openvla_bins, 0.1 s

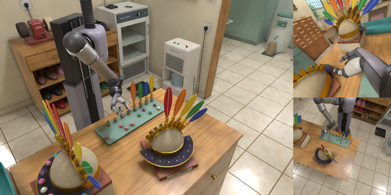R -100 71 1005, 76 62 -21, -62 58 -53, 13, tips 13 21 105, 13 58 105, 6 36 62, -8 34 55. Base. Camera 839, -1 -81 -58

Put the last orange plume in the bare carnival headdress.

128 134 132 128 128 128 42 128 128 128 128 128 128 128 128 128 128 128 128 128 128 128
